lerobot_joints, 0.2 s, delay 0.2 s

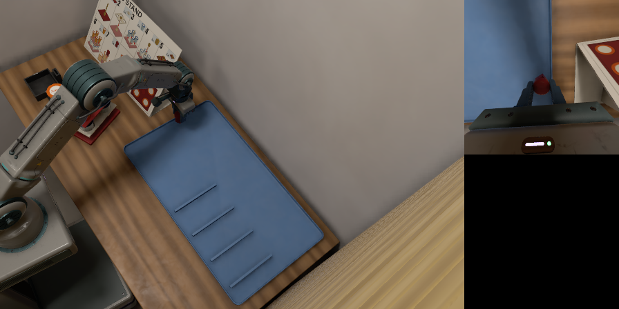R joints -14 53 0 79 0 48 7, 656 148 67, 0 0 -100, -13 99 0, 32. Torso joints 542. Base. Camera 262 -564 1330, 33 34 -88, 84 -52 12
{"j1.pos": -13.9, "j2.pos": 52.7, "j3.pos": 0.1, "j4.pos": 78.6, "j5.pos": 0.0, "j6.pos": 48.4, "j7.pos": 6.5, "grip.pos": 29, "t1.pos": 542.1, "forward.pos": 0.0, "left.pos": 0.0, "turn_left.pos": 0.0}

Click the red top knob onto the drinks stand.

{"j1.pos": -15.8, "j2.pos": 42.6, "j3.pos": 0.0, "j4.pos": 82.0, "j5.pos": 0.0, "j6.pos": 55.0, "j7.pos": 8.9, "grip.pos": 20, "t1.pos": 542.1, "forward.pos": 0.0, "left.pos": 0.0, "turn_left.pos": 0.0}
